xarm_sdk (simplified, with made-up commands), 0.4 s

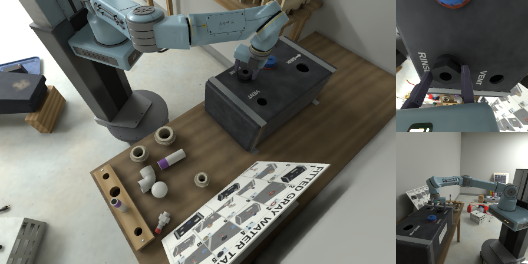R 702 -68 198, 0 0 -100, 98 -19 0, 58. Camera 732 -648 729, -20 47 -86, 93 37 -1
arm.set_servo_cartesian([701.7, -68.2, 197.9, -179.9, -0.1, 78.9])
arm.set_gripper_position(685)

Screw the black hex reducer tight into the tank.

arm.set_servo_cartesian([695.9, -44.6, 197.3, -179.9, -0.2, 128.6])
